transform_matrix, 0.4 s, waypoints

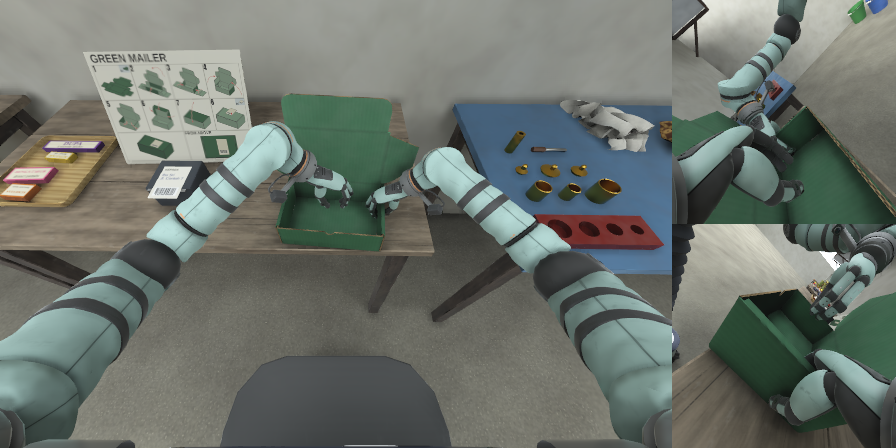R 534 -118 804, 0 4 -100, 13 99 4, 4, tips 13 32 103, 19 48 104, 4 49 103. L 506 3 884, 2 -9 -100, -8 99 -9, 22, tips 12 -22 104, 18 -57 106, 4 -56 105. Base. Head 0 48. Camera 146 0 1339, 55 0 -83, 0 -100 0
right matrix: -0.992 0.129 0.005 0.534 0.129 0.991 0.038 -0.118 0.000 0.038 -0.999 0.804; gripper: 0.004; thumb: 0.013 0.032 0.103; index: 0.019 0.048 0.104; middle: 0.004 0.049 0.103
left matrix: -0.996 -0.084 0.023 0.506 -0.086 0.992 -0.089 0.003 -0.015 -0.091 -0.996 0.884; gripper: 0.022; thumb: 0.012 -0.022 0.104; index: 0.018 -0.057 0.106; middle: 0.004 -0.056 0.105
base: 0.000 0.000 0.000
head: 0.000 0.837

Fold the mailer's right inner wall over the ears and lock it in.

right matrix: -0.992 0.129 0.004 0.534 0.129 0.991 0.036 -0.118 0.000 0.036 -0.999 0.802; gripper: 0.000; thumb: 0.017 0.056 0.090; index: 0.017 0.034 0.098; middle: 0.004 0.043 0.100
left matrix: -0.961 -0.260 0.090 0.473 -0.275 0.918 -0.285 -0.073 -0.009 -0.298 -0.954 0.888; gripper: 0.021; thumb: 0.013 -0.022 0.105
